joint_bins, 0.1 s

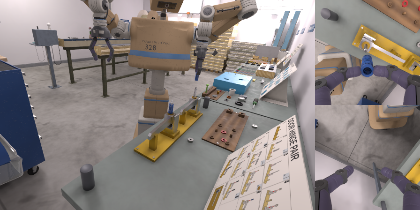R joints 142 36 -124 111 -75 37 74, 357 -292 1147, 0 0 -100, 12 99 0, 50, tips 0 -33 146, 0 33 147. L joints 131 32 -109 136 -69 26 9, 278 218 1085, 1 1 -100, 100 -6 1, 16, tips 0 16 129, 0 -16 130. Torso joints 564. Base. Camera 1217 -6 1311, -91 1 -42, -2 100 8

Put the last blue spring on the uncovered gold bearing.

128 128 128 128 128 128 128 101 128 128 128 128 128 128 124 127 127 130 129 123 131 3 128 128 128 128 128 128 128 128 128 128
